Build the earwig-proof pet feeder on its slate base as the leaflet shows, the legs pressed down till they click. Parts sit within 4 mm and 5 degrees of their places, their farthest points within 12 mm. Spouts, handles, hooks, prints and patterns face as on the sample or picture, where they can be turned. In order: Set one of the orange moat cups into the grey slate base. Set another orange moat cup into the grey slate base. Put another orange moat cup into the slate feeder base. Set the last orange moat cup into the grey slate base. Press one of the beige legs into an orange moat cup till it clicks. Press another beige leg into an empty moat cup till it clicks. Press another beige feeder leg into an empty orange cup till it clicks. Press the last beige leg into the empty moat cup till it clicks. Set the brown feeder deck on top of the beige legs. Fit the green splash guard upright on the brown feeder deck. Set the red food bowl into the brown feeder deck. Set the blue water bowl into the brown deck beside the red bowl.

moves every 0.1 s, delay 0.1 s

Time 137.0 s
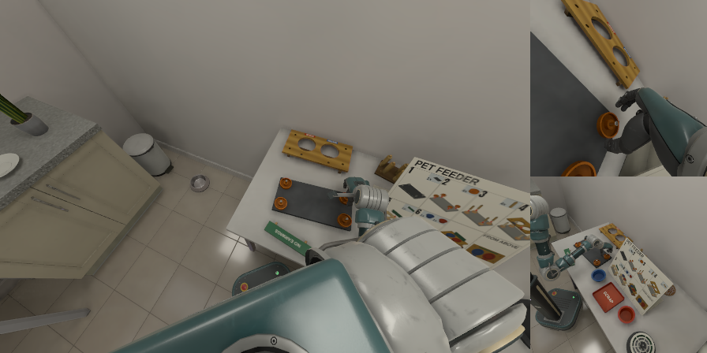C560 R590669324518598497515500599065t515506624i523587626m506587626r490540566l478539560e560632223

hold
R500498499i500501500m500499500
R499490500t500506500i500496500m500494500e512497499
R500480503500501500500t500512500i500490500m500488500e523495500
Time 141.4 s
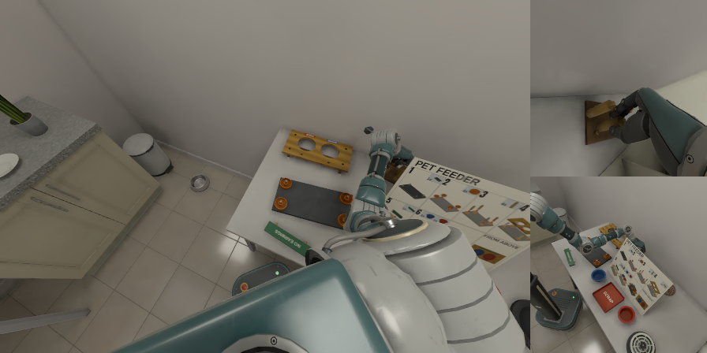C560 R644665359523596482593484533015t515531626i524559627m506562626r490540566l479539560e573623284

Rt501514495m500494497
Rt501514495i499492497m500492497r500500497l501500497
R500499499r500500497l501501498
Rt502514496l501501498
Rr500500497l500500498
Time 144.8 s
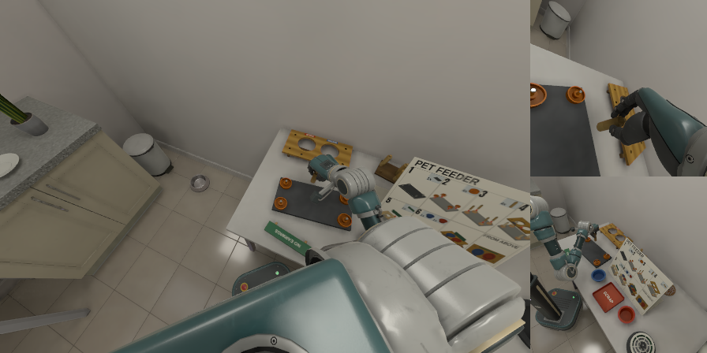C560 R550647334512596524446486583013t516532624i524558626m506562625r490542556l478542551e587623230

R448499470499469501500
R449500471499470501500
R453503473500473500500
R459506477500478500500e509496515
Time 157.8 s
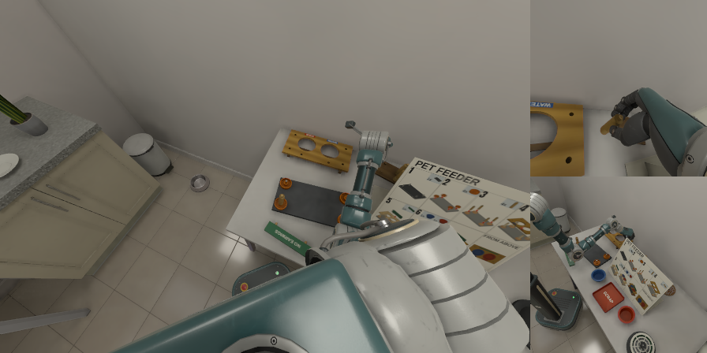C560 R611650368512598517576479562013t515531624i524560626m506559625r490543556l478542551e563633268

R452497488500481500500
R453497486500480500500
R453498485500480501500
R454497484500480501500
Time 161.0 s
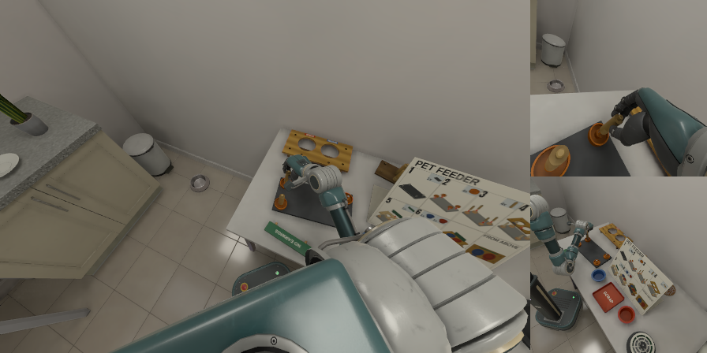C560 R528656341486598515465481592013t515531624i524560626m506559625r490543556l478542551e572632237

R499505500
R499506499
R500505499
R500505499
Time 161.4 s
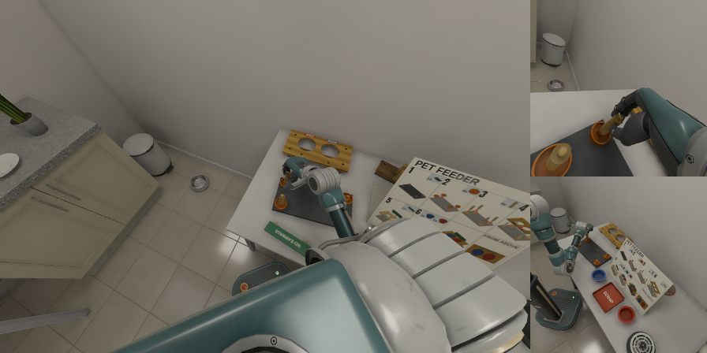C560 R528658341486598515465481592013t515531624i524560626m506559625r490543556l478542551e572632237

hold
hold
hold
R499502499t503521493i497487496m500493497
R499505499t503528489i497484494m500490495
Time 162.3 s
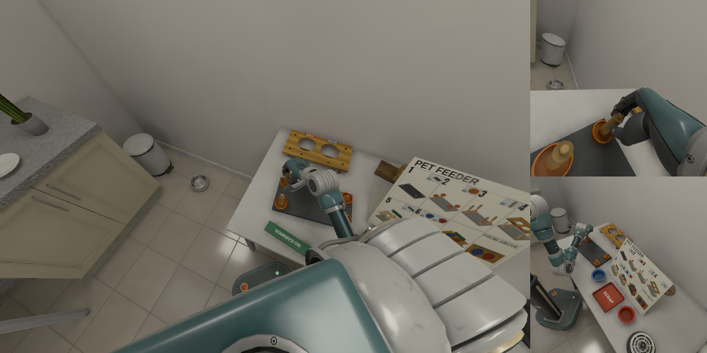C560 R528660341486598516465480592011t515533624i525560626m507559625r490543556l478542551e572632237

Ri496485495m499488495
R499513500
hold
R499513500
hold
R499508500t502524491i496486495m499489495
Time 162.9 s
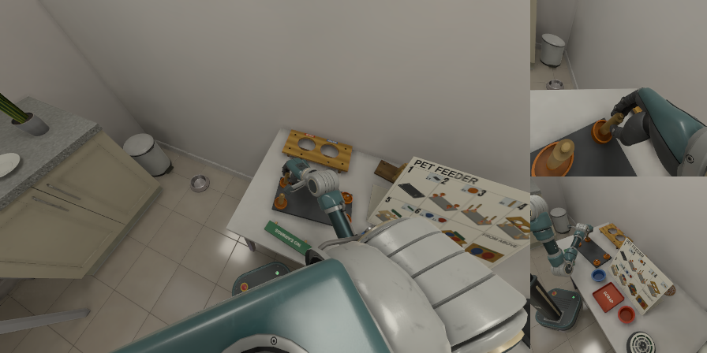C560 R528661342485598516465480591011t516533624i525561626m507559625r490543556l478542551e572632238

R499500500t502522492m499490495
R499496500t502521493i497487496m499490496
Rt502520493m499491496
Ri498488496
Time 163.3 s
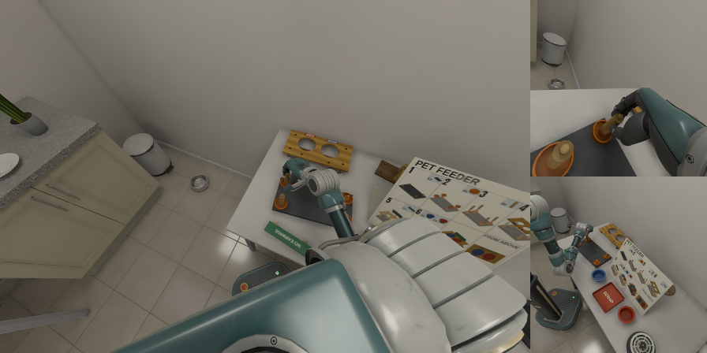C560 R528660340486598514465482592012t515532624i524561626m507559625r490543556l478542551e572631236

Rt502520493m499492496
Ri497489496
Rt501515495i498492497m499494497
Rt500505499i499497499m500498499
R500499500t500499500i501500500m501501500
Rt500499500i500501500m501501500
R500500499t500499500i500502500m500502500
R499500499t500499500i500503500m500503500
R499499499t500495500i500507500m500507500r500499501l500499501
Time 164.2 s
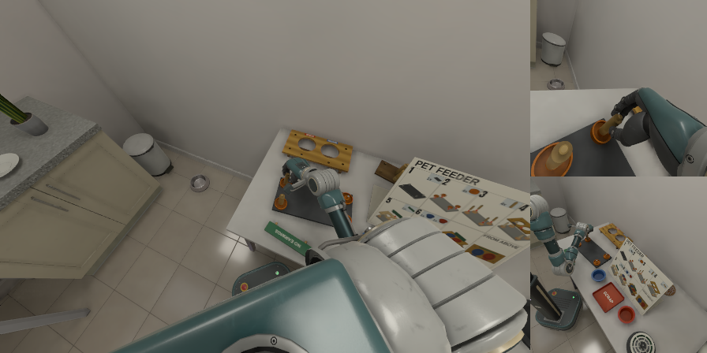C560 R528660341486598515465481592017t515529625i525562626m507560625r490543556l478542551e572631237

R499490499500501500500t500489499i499511499m500511500r500497503l500500503
R500480499500502499500t500489499i499510499m500511500r500498506l500499503
R504470498501508498500t500494500r500499504l501497504
R510467497502515495500i500502500r500500503l501498505
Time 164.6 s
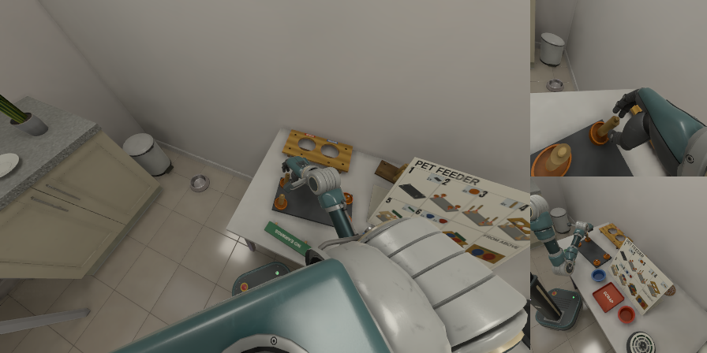C560 R528656341487598515466481592036t515521624i524572626m507570625r490540559l478541553e572632237

R519472495502522493500r500500502l500500503e485505495
R528480494502526492500r500500502l500501503e496501496
R534490494501528491500r500500502l500500502e505498496
R537495495501528490500r500500502e504498499
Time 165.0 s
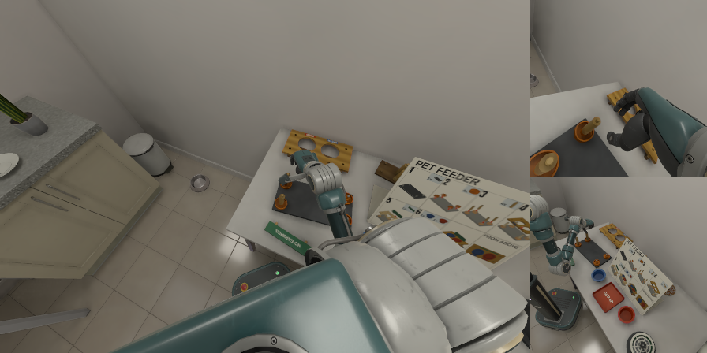C560 R536645340499598520490481598040t515519624i524574626m507574625r490540563l478540558e567633236

R536499496500528490500r500500502e500500504
R536501497499528490500r500500502e500502510
R536502499498528490500e494504515
R537502501497528490500l501500500e487506520
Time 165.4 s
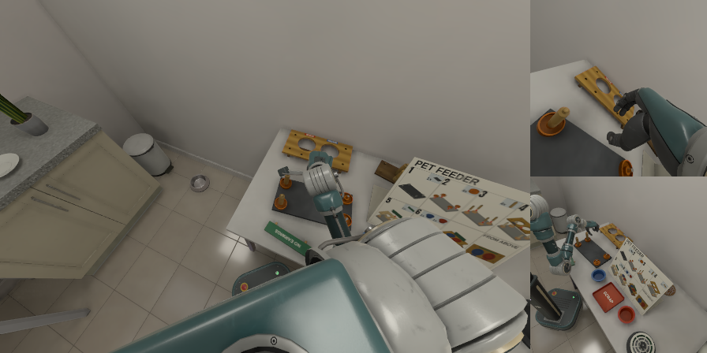C560 R552644338519597517526479594040t515519624i524574626m507574625r490540565l478539559e568633237

R537502503496529491500e487506526
R538502504495529491500e492504532
R538502506495528491500e493502536
R539502507494528492500e491501537
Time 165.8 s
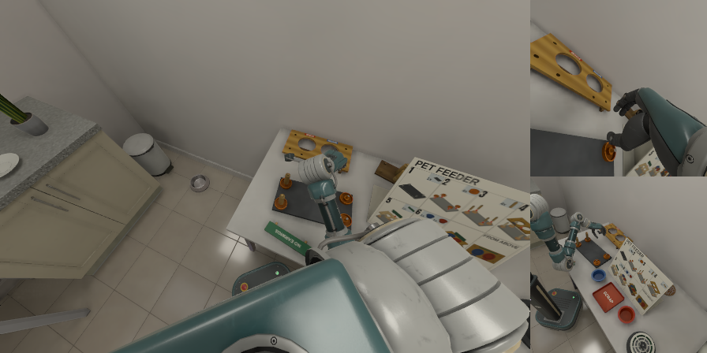C560 R568645339534594502557478579040t515519624i524574626m507574625r490540566l479539559e564635246

R538502507493528493500e491499540
R540501507493528494500e486498541
R543501508493525495500e486497540
R548501509494521496500e488495537
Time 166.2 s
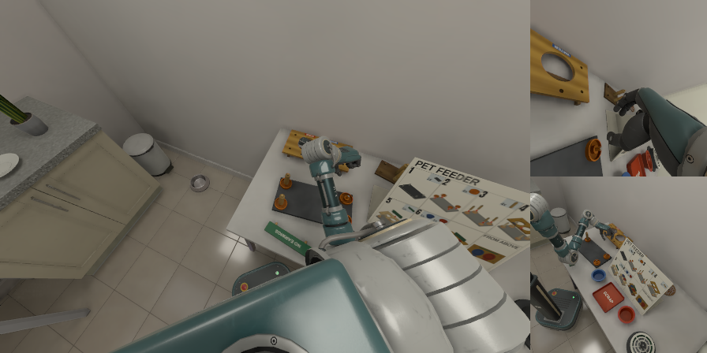C560 R584646341540589479581476553040t515519624i524574626m507574625r490540566l479539559e559635261

R552501510496513497500e498493528
R555502509
R556502509
R557501510
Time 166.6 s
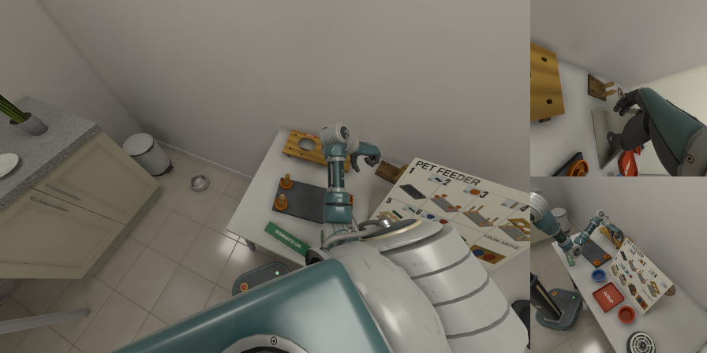C560 R604646344537586465590476537040t515519624i524574626m507574625r490540566l479539559e558633272

R556501511
R555501512
R555502511
R556501511
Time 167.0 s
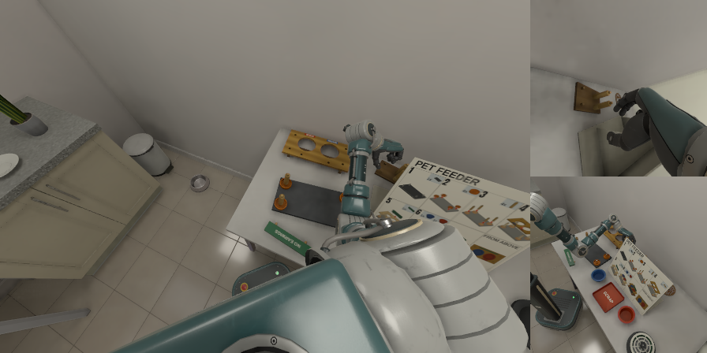C560 R626647349537586465590476537040t515519624i524574626m507574625r490540566l479539559e567628277

R556503510501500500500
R554505511
R547510509
R538514507
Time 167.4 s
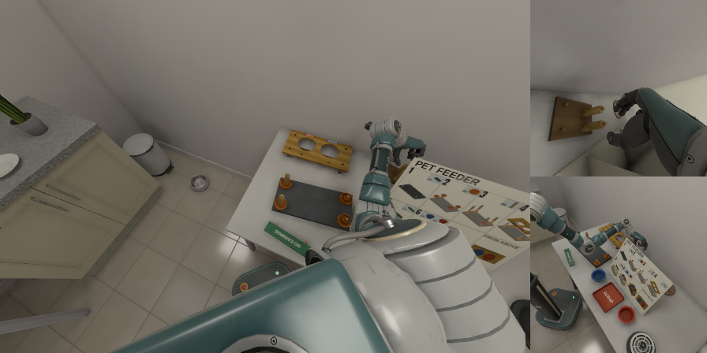C560 R648649354537586465590476537040t515519624i524574626m507574625r490540566l479539559e577621284

R523518504
R509519501
R500513500
hold
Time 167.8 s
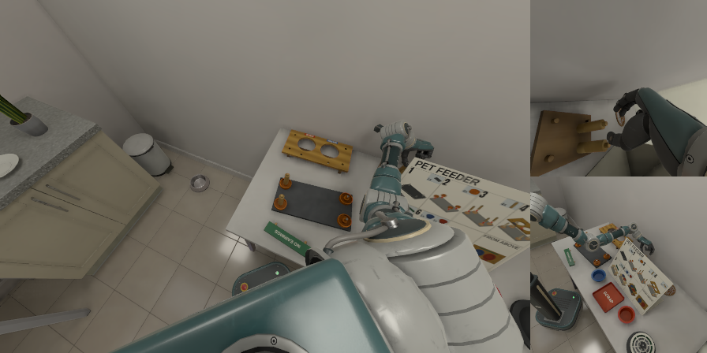C560 R659656357537586465590476537040t515519624i524574626m507574625r490540566l479539559e581615289

hold
hold
hold
R498507499500499500500t500506500i500494500m500495500
R498515499
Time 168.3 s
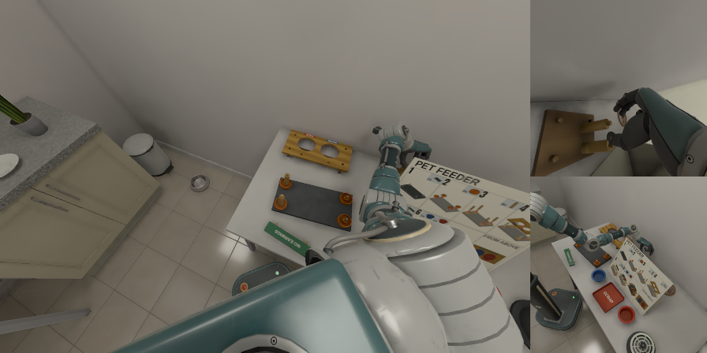C560 R659658357537586466590476537040t515519624i524574626m507574625r490540566l479539559e581616289

R498519499i500494500m500495500
R498516499t500505500i500494500m500495500
R499511499t500504500i500494500m500495500
R499507498t500504500i500494500m500495500
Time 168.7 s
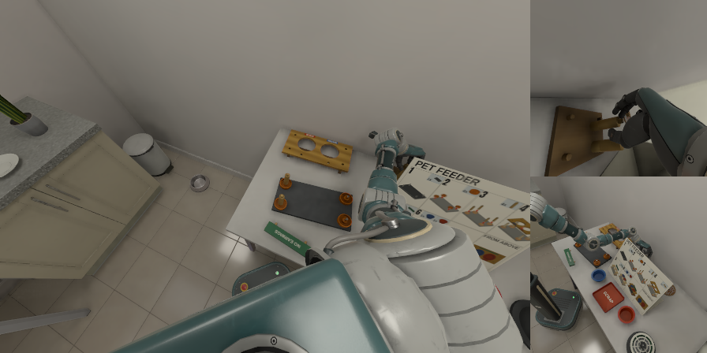C560 R658665357538586466589476538025t515526625i524566626m507567625r490540566l479539559e581615290

Rt500505500i500494500m500495500
Rt500505500i500494500m500495500
Rt500502500i500494500m500495500
Rt500503499i499498499m500499499
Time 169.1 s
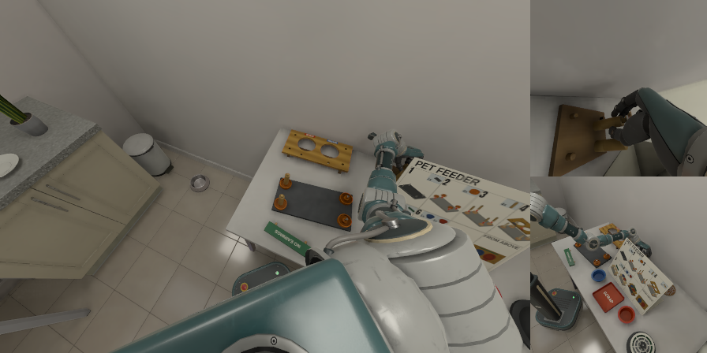C560 R659666357538586466589476538017t515529625i524560626m507562626r490540566l479539559e580615290

Rt500509497i499496498m499498498r500500499l500500499
Rt501514496i498495498m499496498r500500497l500500497
R499499499t501515496i499493498m499495498
Rr500500497
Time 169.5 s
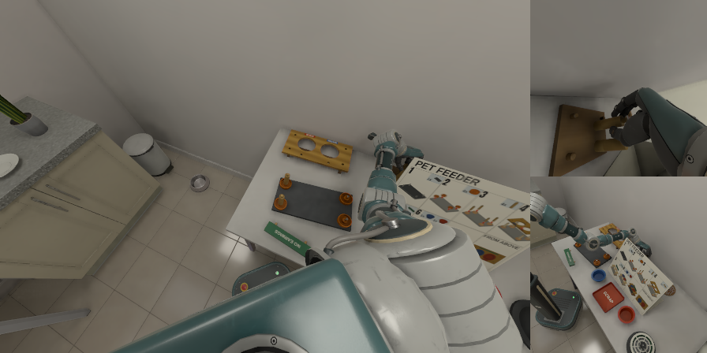C560 R658666357538586466589476538015t515531624i524560626m506561625r490540564l479539558e580615290

Ri499492497m500494498r500500497l501501498
Rt502513496l501501498
Rr500500497l501501498
R499494498m500495498r500500497l500500498
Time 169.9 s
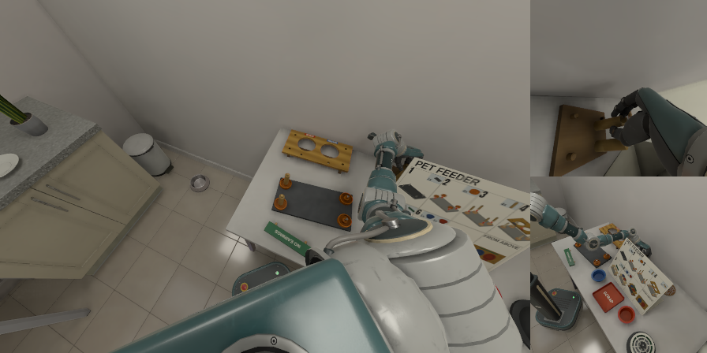C560 R658666357538586466589476538014t515531624i524559625m506561625r490540561l479540555e580615290

R499484498
R494474498500497500500r500501497l500500498
R486468498500492500500
R474471499500486500500
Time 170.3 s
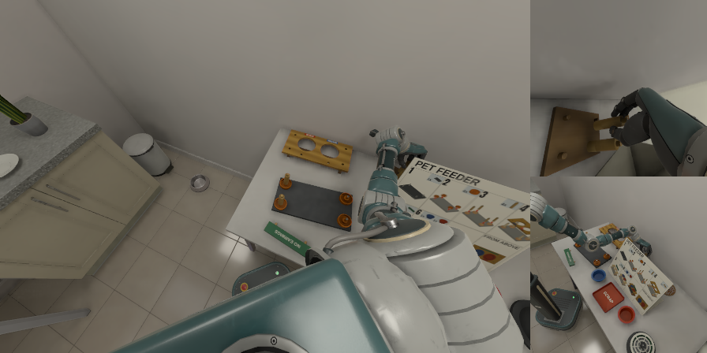C560 R657660357538586467588476540014t515531624i524559625m506560625r490540558l479540553e580616288

R464478499500482500500r500501499l500501499e497518468
R458486499500481500500
R456492499500480500500
R456495498500480500500r499502499l500501499
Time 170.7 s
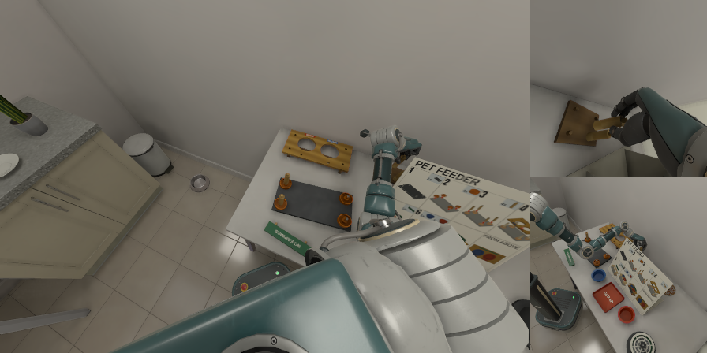C560 R643652358545586477576476560014t515531624i524559625m506560625r490541556l478541551e579624276

R456496495500480500500
R457496490500480501500
R458497485500480501500
R460497480500480500500
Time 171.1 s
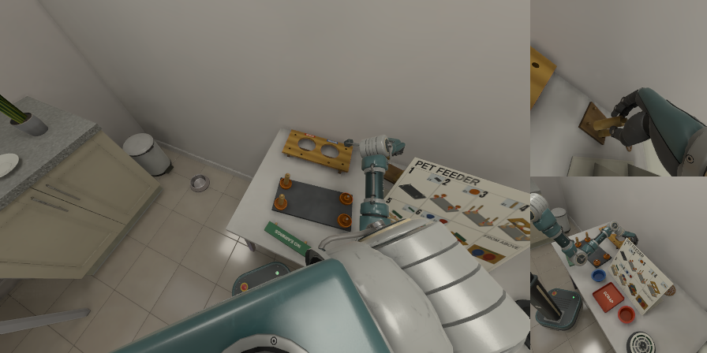C560 R626650356549586491556476579014t515531624i524559625m506560625r490543556l478542551e576629262

R461497476500481500500e506500454
R464497473500480501500
R466497470500480501500
R469497467500480501500
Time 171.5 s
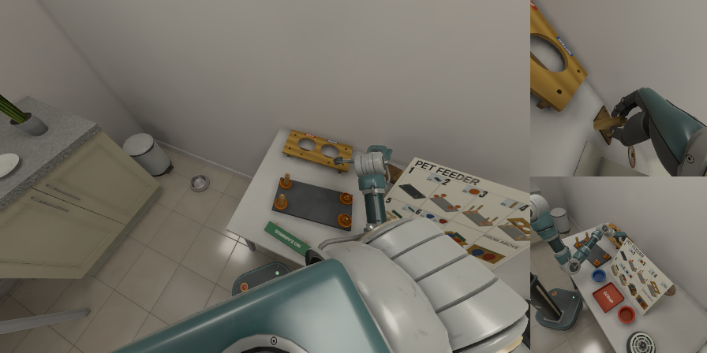C560 R612649347550587504533477592014t515531624i524559625m506560625r490543556l478542551e578630244

R471497466500481501500
R472498465500480501500
R472498465500480500500
R472501465500481500500
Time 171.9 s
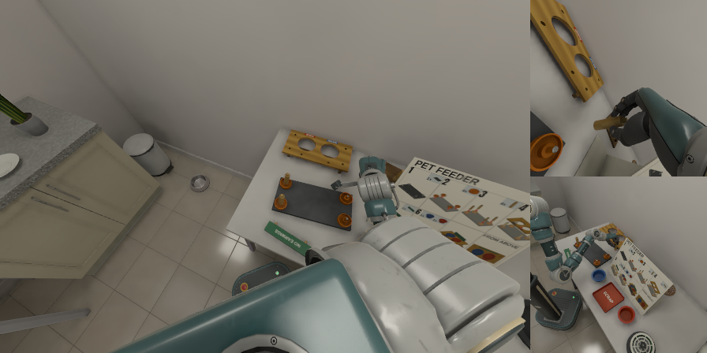C560 R600648335546587518506477597014t515531624i524559625m506560625r490543556l478542551e582624224

R473504466500482500500
R478509473500486501500
R486514483500492501500
R493515493
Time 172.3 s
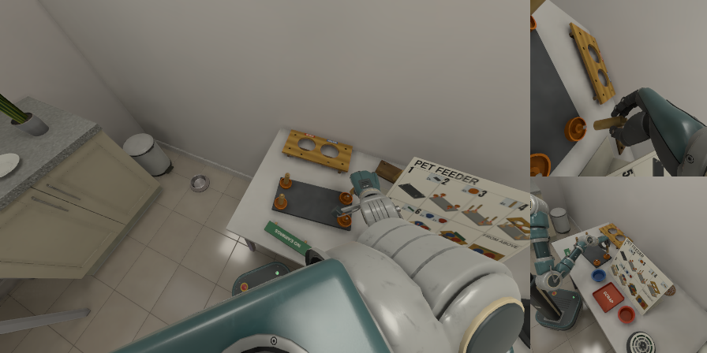C560 R590650323541587528485476596014t515531624i524559625m506560625r490543556l478542551e586612207

hold
hold
hold
Rt503513496
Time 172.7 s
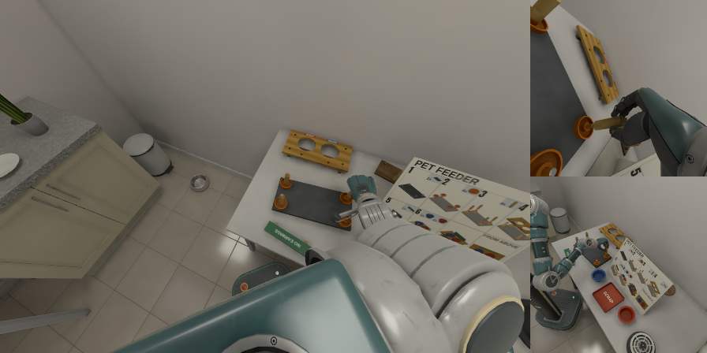C560 R589653322540587528484476596014t515531624i524559625m506560625r490543556l478542551e584612204

hold
hold
R499500501
R499501502
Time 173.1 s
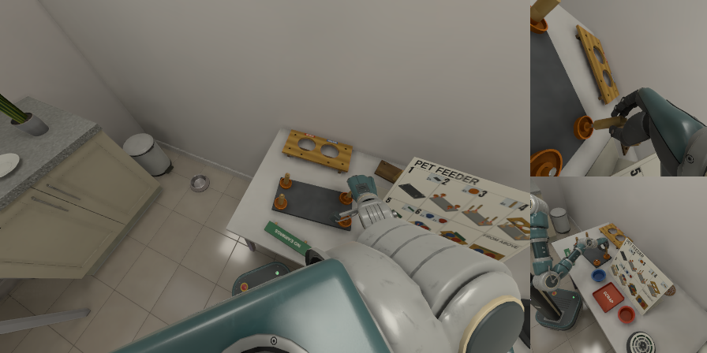C560 R589653322540587528484476596014t516531624i524560625m506560625r490543556l478542551e584612204

hold
hold
hold
R503499509500504499500t501510497i498494498m500497499
R509498519500510499500t500503499i499498499m500499499e494520524
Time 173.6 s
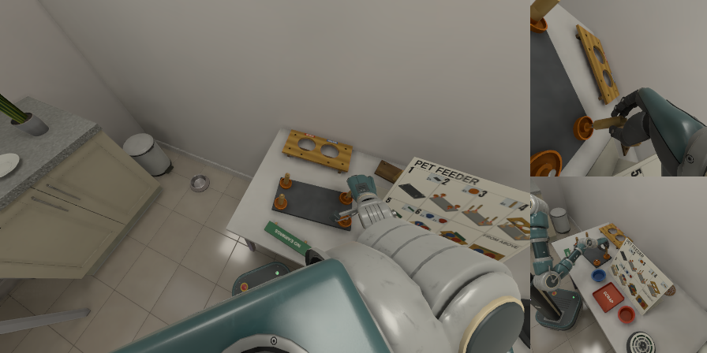C560 R590653323541587528484477596014t516531624i524560625m506560625r490543556l478542551e584612205

R516497532500518500500t500499500i500501500m500501500
R520497539500523500500t500499500i501501500
R525496545500527500500t500499500i500502500m500502500
R529496545499529499500t500498500i500503500m500503500
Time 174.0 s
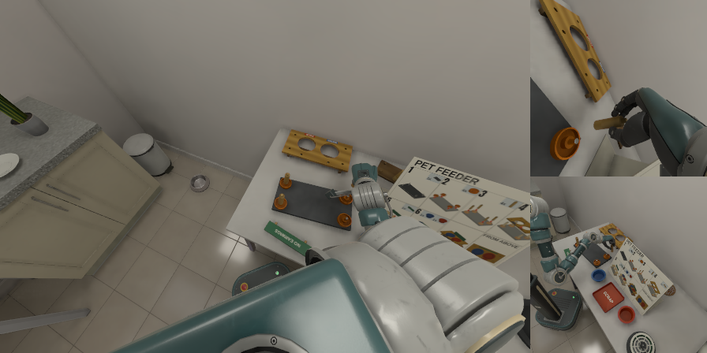C560 R597652335546587517509476597018t516529624i525561626m506561625r490543556l478542551e578624219

R536495542499531499500t500495500i500507500m500506500r500499501l500499501
R541495536499531499500t500490500i500512500m500511500r500499502
R547495527500531499500t500492500r500498506l501498505e492502567
R551494518500530499500i499506500r500499504l501499503e500494561
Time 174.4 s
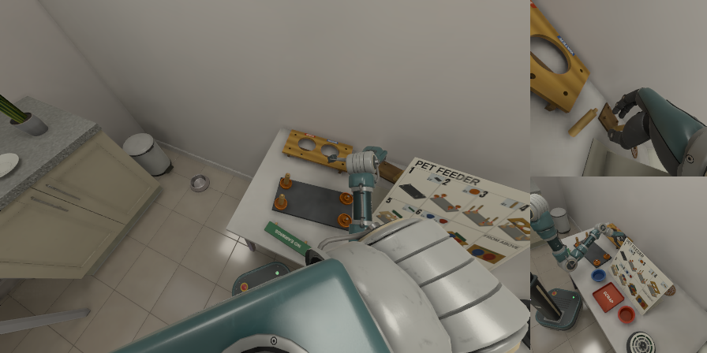C560 R612651350549587495548477585033t515522624i524570626m506570625r490542557l478541552e569634248

R554494508500530499500r500497505l501499506e505490554
R555494501500531499500r500498504e508486550
R556496496500531499500l500499504
R556498494500530499500l500500502
